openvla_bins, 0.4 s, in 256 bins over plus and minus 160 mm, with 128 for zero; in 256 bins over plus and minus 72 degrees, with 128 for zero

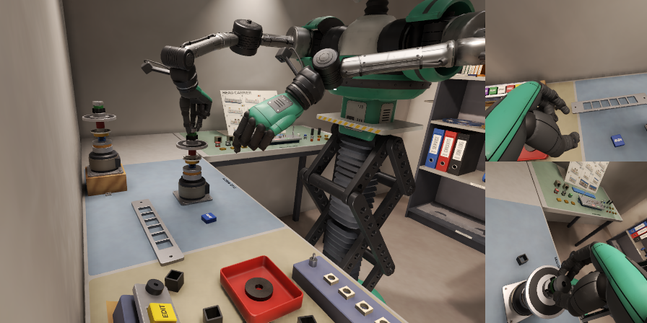R -152 -102 872, -4 95 31, 29 -29 91, 22, tips 16 27 124, 24 63 125, 6 64 125, -10 43 56, -22 42 51. L 9 -33 619, -37 70 60, 73 -17 66, 19, tips 15 -23 124, 15 -71 126, 6 -43 74, -10 -41 66, -21 -39 59. Base. Camera 408, 5 -95 -31

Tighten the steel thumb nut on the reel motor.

128 128 128 129 96 117 68 128 114 131 129 136 130 128 136 131 128 128 128 128 128 128 128 128 128 128 128 128 50 128 128 128 128 128 128 128 128 128 128 128 128 128 128 128 128 128 128
